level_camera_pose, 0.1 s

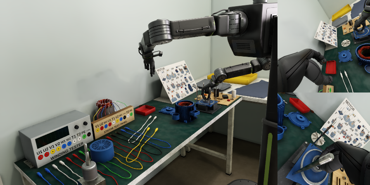R 438 546 1521, 1 100 -1, -65 2 76, 13, tips 12 27 105, 20 52 106, 5 52 105, -8 34 56, -18 33 50. L 58 304 1352, 0 100 0, -15 0 -99, 45, tips 13 -11 104, 20 -68 105, 5 -68 105, -8 -34 55, -18 -33 50. Base. Camera 627, -2 29 96, 100 8 0
R610636630501600499435502576013t500500500i500500500m500500500r500500500l500500500 L515576588500600500485500401045t500500500i500500500m500500500r500500500l500500500 B500500500

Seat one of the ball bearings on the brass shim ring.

R610639630503600496436504576017t501498500i500502500m500503502r500500499l500500499 L514576588500600500485500401045m500499500
